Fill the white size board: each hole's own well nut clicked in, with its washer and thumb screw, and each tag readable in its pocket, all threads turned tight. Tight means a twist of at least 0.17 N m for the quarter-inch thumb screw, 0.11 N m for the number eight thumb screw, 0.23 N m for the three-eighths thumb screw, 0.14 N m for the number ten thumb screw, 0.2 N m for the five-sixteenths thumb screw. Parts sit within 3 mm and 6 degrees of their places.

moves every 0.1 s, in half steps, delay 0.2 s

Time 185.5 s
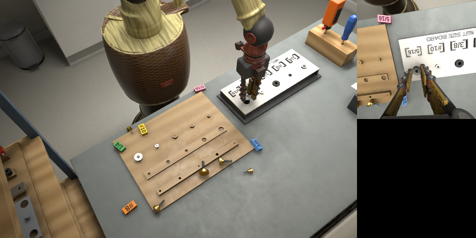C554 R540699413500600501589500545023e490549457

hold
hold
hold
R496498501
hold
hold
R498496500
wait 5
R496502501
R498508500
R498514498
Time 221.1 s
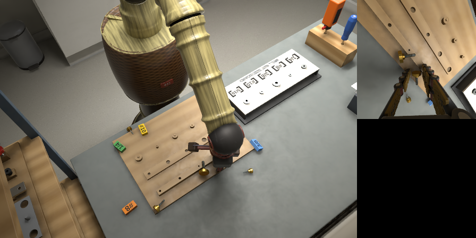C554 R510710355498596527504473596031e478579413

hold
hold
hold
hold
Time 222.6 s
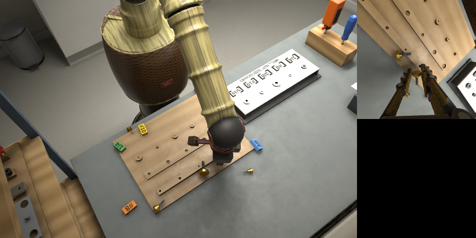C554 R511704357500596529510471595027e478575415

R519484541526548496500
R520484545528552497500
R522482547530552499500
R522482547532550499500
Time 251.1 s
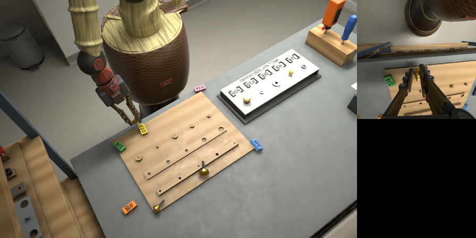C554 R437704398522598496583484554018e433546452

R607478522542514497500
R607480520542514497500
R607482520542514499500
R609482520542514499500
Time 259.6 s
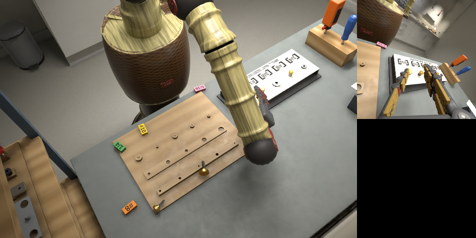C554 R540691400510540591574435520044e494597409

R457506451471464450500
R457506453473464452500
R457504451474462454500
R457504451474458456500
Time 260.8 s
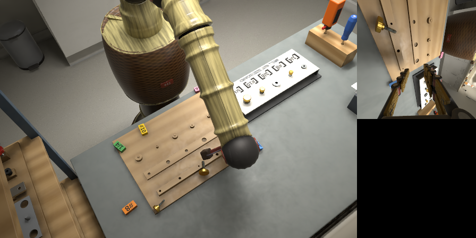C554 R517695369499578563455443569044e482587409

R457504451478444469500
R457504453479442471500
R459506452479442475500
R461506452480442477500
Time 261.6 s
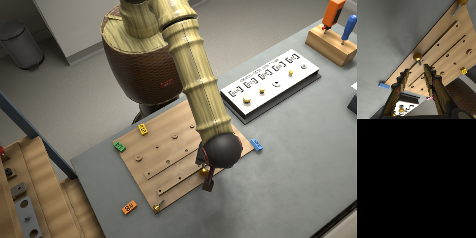C554 R501699349492593537403484518044e476582410

R485516484493478493500
R491512493495488497500
R496508499
Re506500485
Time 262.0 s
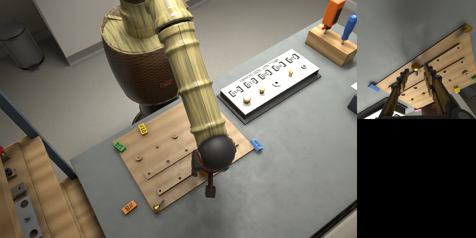C554 R498703344491595530400491498044e474582409

Re508498486
Re504498487
hold
Re504502489
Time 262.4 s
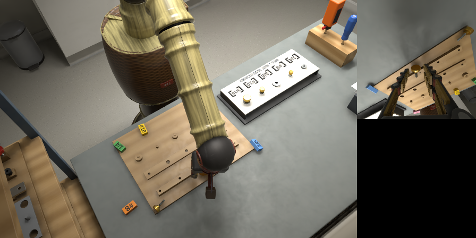C554 R497704343491595529400491498044e474582409

Re504502489
hold
hold
hold
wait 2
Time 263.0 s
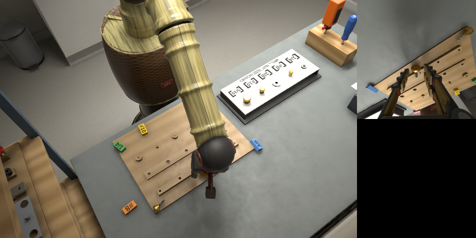C554 R497704344491595529400491498044e474582409

hold
hold
R501498504
hold
hold
Re502504489
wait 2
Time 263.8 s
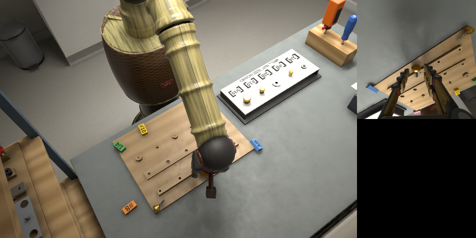C554 R498704344490595529400491498044e474582409

hold
hold
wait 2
R498500500502498500500
R498506500
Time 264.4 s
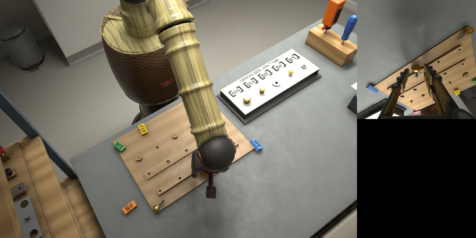C554 R498704344491595529400491498044e474582408

R498512500504498499500
R498518500504498499500
R498518500506498499500
R498518500
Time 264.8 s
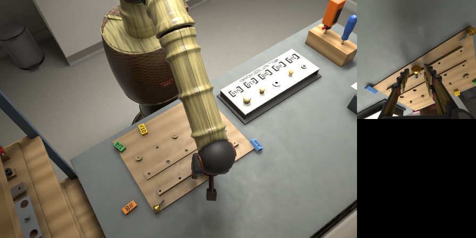C554 R498706344490595531400491497044e475584407

R496514503
R498508502
R498502502
hold
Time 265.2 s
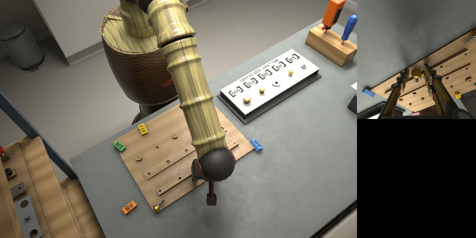C554 R497710343490594533400491496044e475588405

hold
R498496502500500500460
R498496502500500500460
R498496502500500500460
hold
R498496502500500500460
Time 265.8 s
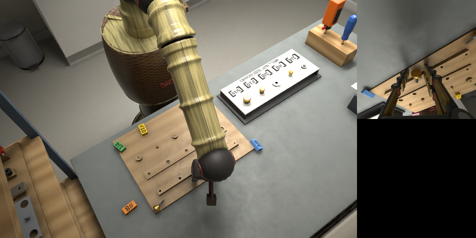C554 R497710343490594533400491496044e475588405

hold
hold
hold
hold
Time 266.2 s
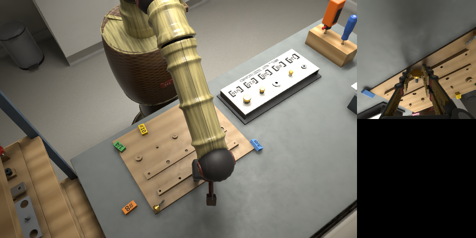C554 R497710343490594533400491496033e475588405

hold
R500492502
R500488502
R500482502
R498478502
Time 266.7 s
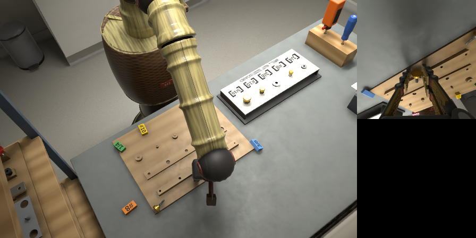C554 R497710343490594533400491496032e475588405

R503474506502504502500
R508470511503510504500
R516472522503520508500
R524474532506528511500
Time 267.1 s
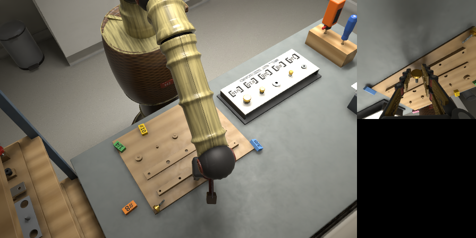C554 R498707344490594534400491497032e475586406

R534480545509540517500
R543482551512548522500
R551482558513556526500
R554482564513560528500
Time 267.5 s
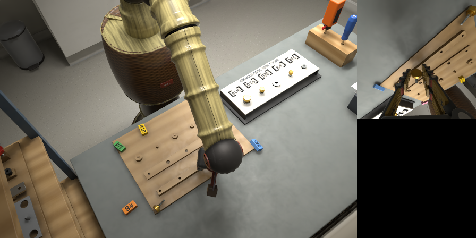C554 R502702349490592539403483515032e477584408

R554482568514560532500
R555484570514560534500
R554484568514558536500
R554484566515558538500
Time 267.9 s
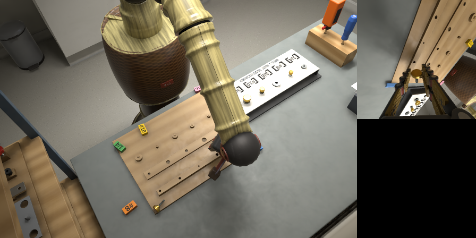C554 R513700362490586550421463549032e483584410

R554484566515556540500
R554484566515556540500
R554484566515554542500
R554482566516552544500
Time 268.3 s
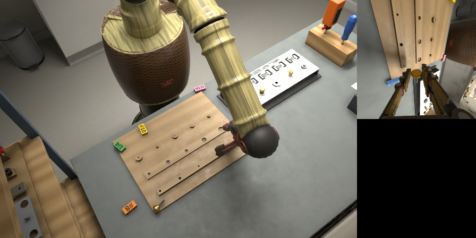C554 R524697375490579561459441570032e489586412

R554484568516550546500
R554484566516548548500
R552484566517548550500
R554484566515546552500
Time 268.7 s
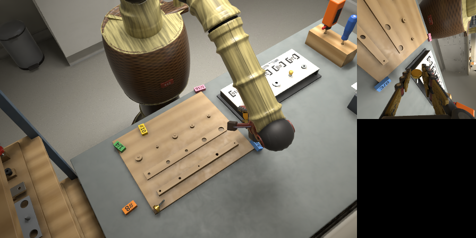C554 R536694388491570571506429570032e495587414

R554484566515544552500
R554482566517542554500
R554482566517540554500
R552484566518538556500
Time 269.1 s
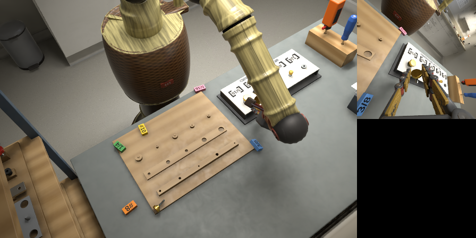C554 R547692401492559580552434554032e502590417

R552484566516536558500
R552484564516534558500
R549486561515530554500
R544492555515528550500
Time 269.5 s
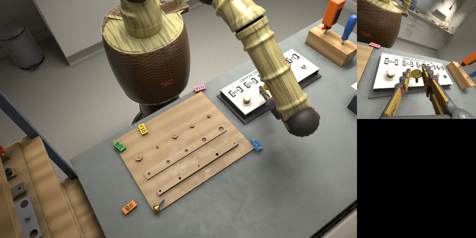C554 R558689415493547588585457530032e508593420

R536496545513522542500
R526502534510516533500
R516508524506510521500
R509510515504508511500
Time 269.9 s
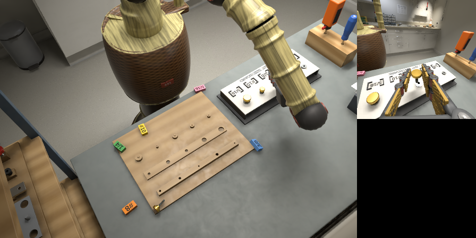C554 R567688426495537593599489510032e514597423

R501510508
R498508502500502502500
hold
hold
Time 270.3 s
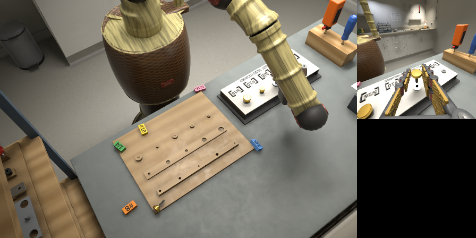C554 R570691429496533594600500504032e516600423

hold
hold
hold
R496496501
hold
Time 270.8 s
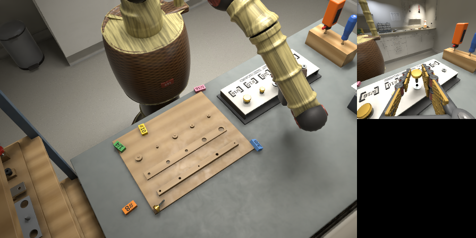C554 R570691429496534594600500504032e516601423

hold
R496496501
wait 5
R496502501
R496506501502500498500
R496512501
R498512500502500498500
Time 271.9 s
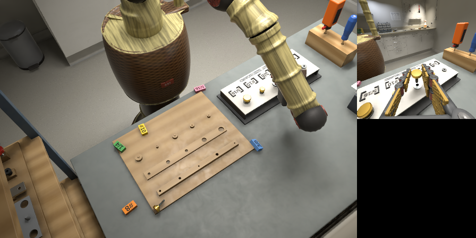C554 R570692429496534594600500504032e516601423

R498508500
R496504503
R496506503
R496510503
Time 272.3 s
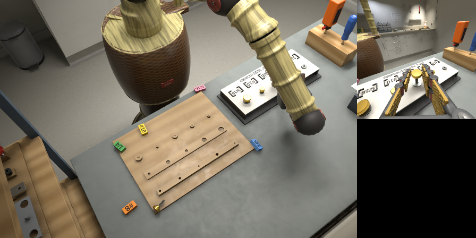C554 R570695429496533594600499504032e516604422

R498516500
R498518500
R496516501
R496510503
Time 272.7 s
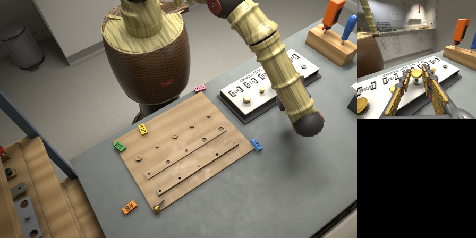C554 R570698429496533594600499504032e517606422

R496504503
hold
hold
hold
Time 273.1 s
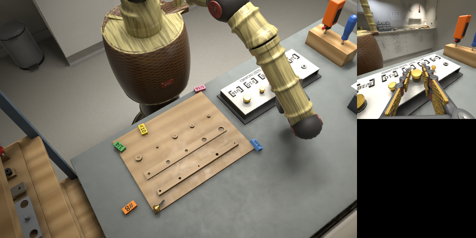C554 R570701429496533594600499504032e517608421

R496494503500500500510
R496494503500500500508
hold
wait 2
R498498500
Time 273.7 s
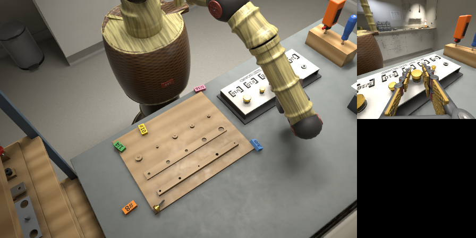C554 R570700429496533594600499504036e517608421

hold
hold
hold
hold
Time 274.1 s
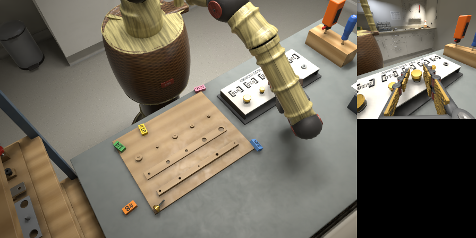C554 R570701429496533594600499504040e517608421

R496492501
R496486501
R498478500
R496474501500500498494
R491472495497498496500
R484474489497498492500
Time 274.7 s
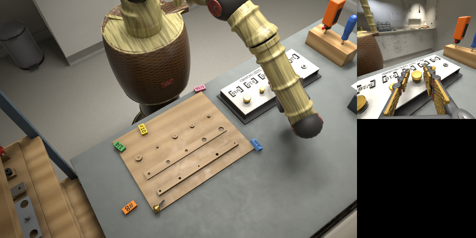C554 R570699429496533594600499504040e517607421

R472474476493496485500
R457478465490492477500
R445480449486488468500
R433484439483484462500
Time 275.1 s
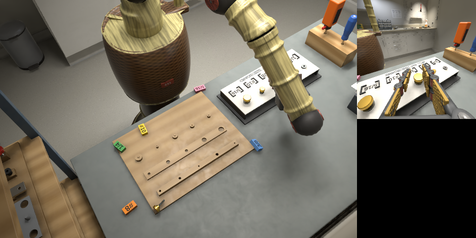C554 R568694426497535594600494506034e514602421

R423488428478482457500
R416490423476478455500
R413494422476476453500
R413498422476474455500
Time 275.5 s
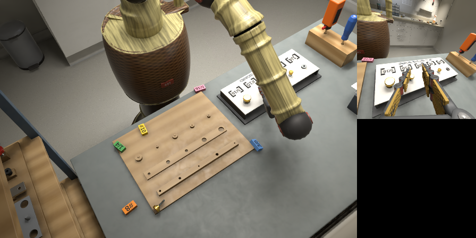C554 R555692414499546589594470517034e505593418

R413504420476472455500
R413506420474470458500
R413508420474468458500
R415506419473468460500
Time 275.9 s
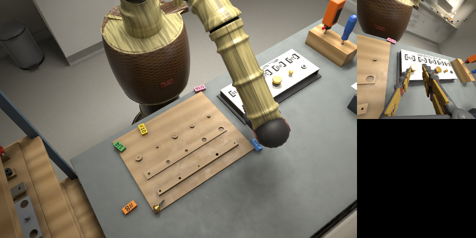C554 R539692398501559580575447538034e494586414

R413510420473466462500
R413508420472464464500
R413510420472462464500
R415508419472462466500
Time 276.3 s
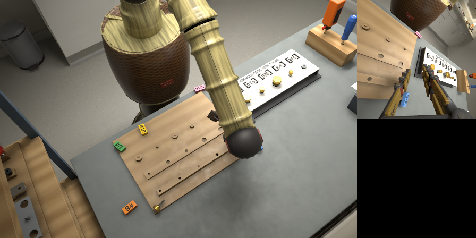C554 R522694381504572570547437562034e483583411

R415510419472462468500
R415508417471460471500
R415508419471458471500
R415508419471458473500
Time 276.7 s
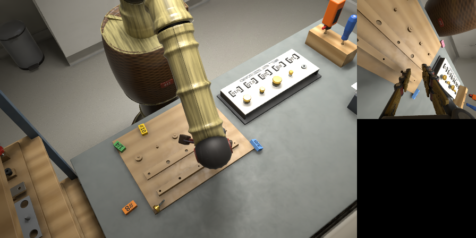C554 R505696364506582557514443581034e473581408

R415510419471456474500
R415510417470456479500
R417508419470456479500
R417508419468456481500
